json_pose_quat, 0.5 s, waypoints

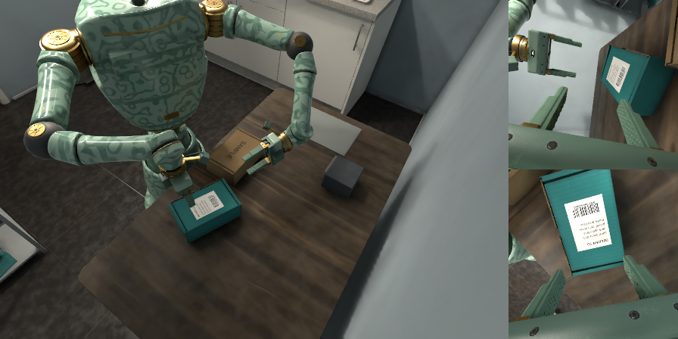R 522 -95 188, 1 9 -100, 100 2 1, 80. L 519 128 182, 3 -97 -23, 0 23 -97, 70. Base. Camera 1039 -198 945, -51 34 -79, 51 86 4
{"right": {"position": [0.522, -0.095, 0.188], "rotation": [0.028, -0.699, -0.713, -0.036], "gripper": 0.080}, "left": {"position": [0.519, 0.128, 0.182], "rotation": [0.012, -0.013, 0.785, -0.619], "gripper": 0.070}, "base": [0.000, 0.000, 0.000]}

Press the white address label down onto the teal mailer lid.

{"done": true}
